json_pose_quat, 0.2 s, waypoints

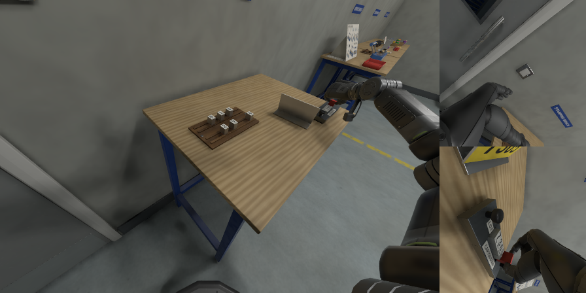R 579 -786 58, 29 -74 -61, 93 36 -1, 8, tips 17 30 124, 17 62 125, 7 45 63, -10 43 56, -22 42 51. L 416 147 349, 64 -76 -5, -73 -63 25, 96, tips 15 12 123, 21 -106 124, 4 -106 125, -13 -107 122, -28 -104 102. Base. Camera 203 -37 350, 62 -33 -71, -38 -92 10
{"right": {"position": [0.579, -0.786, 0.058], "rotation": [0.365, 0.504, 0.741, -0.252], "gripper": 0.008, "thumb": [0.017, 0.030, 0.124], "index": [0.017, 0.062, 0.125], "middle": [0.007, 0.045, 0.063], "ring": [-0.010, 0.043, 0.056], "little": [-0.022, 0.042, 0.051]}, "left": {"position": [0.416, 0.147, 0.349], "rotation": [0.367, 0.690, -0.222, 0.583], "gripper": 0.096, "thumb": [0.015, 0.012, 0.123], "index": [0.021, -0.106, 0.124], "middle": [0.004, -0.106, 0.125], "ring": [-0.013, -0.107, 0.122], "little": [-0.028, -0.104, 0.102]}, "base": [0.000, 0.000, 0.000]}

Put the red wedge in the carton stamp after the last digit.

{"right": {"position": [0.580, -0.786, 0.051], "gripper": 0.000, "thumb": [0.019, 0.052, 0.116], "index": [0.019, 0.041, 0.117], "middle": [0.007, 0.044, 0.063], "little": [-0.021, 0.041, 0.051]}, "left": {"rotation": [0.367, 0.690, -0.221, 0.583]}}
